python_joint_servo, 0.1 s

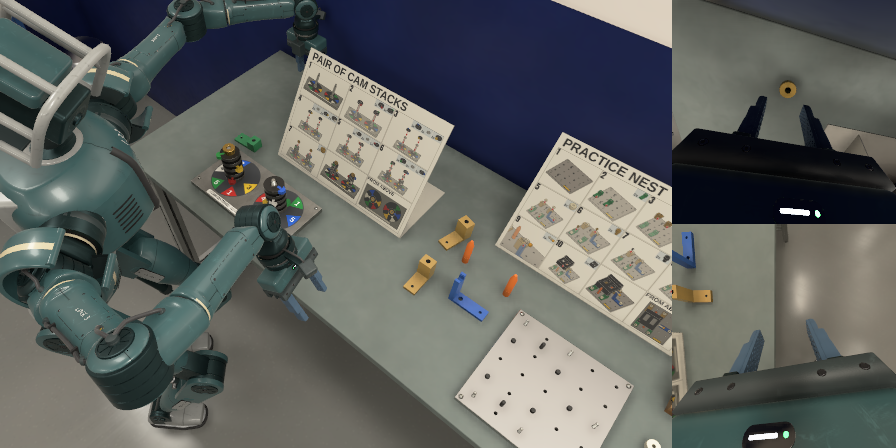R joints 124 44 -118 117 -96 81 102, 471 -224 161, 37 -23 -90, -54 -84 -1, 60. L joints 98 66 -101 58 95 -88 37, 486 568 81, 0 0 -100, 71 -70 0, 47. Torso joints 327. Base. Camera 494 -690 1038, 3 59 -81, 100 -6 0
right.servo_j([2.171, 0.772, -2.062, 2.040, -1.670, 1.420, 1.781])
right.gripper.move(0.060)
left.servo_j([1.702, 1.152, -1.762, 1.011, 1.654, -1.541, 0.646])
left.gripper.move(0.047)
torso.move(0.327)
base.move(0.000, 0.000, 0.000)

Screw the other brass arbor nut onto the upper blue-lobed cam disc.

right.servo_j([2.171, 0.771, -2.062, 2.039, -1.670, 1.420, 1.781])
left.servo_j([1.679, 1.143, -1.762, 0.998, 1.658, -1.521, 0.641])
